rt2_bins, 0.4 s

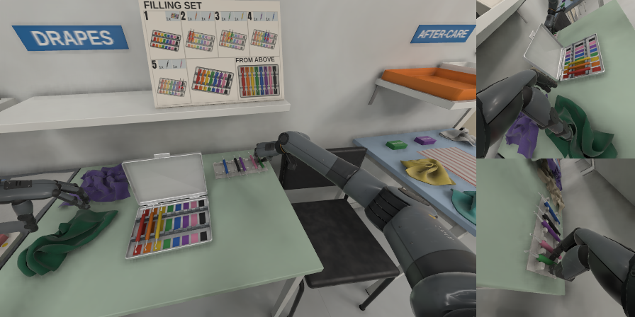R 760 -205 808, 50 1 -87, 25 95 16, 0, tips 16 35 123, 24 57 125, 6 44 70, -13 40 61. L 478 429 911, -1 -1 -100, -58 82 0, 94, tips 17 9 123, 29 -102 125, 6 -102 125, -18 -102 121. Base. Head -8 38. Camera 136 -12 1322, 78 -11 -62, -14 -99 0

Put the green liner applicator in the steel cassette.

0 128 128 132 128 128 128 255 128 128 128 128 128 128 128 128 125 128 129 125 128 128 128 128 128 128 5 128 128 128 128 128 128 128 128 128 128 128 128 128 128 128 128 128
